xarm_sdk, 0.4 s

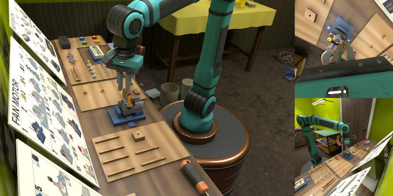R 600 108 102, 0 0 -100, 59 -81 0, 16. Camera 964 728 565, -49 -66 -57, -82 56 7
arm.set_servo_cartesian([600.1, 108.0, 101.5, -179.9, 0.0, 36.4])
arm.set_gripper_position(126)

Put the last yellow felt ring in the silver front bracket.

arm.set_servo_cartesian([599.9, 108.0, 110.5, -179.9, 0.0, 36.4])
arm.set_gripper_position(127)
